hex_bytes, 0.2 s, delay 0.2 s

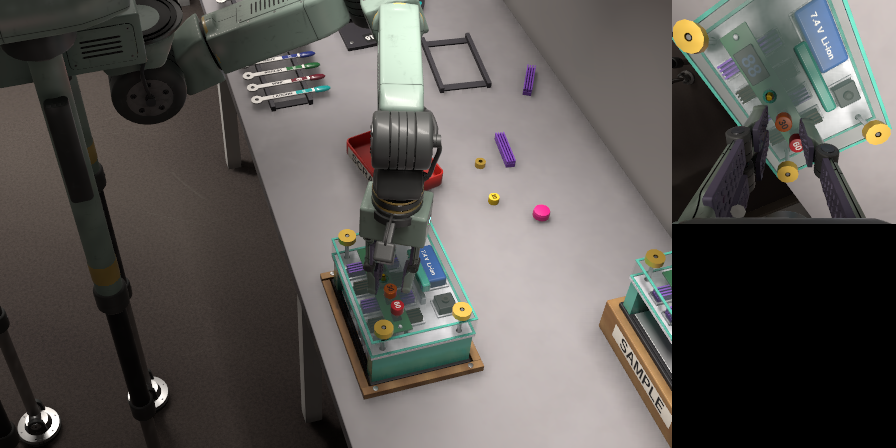R 78 994 837, 0 100 0, 97 0 -24, 30. Base. Camera 1135, 0 73 68, 100 0 0

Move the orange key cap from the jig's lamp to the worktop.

7FF7FD83E800800800C00800800800
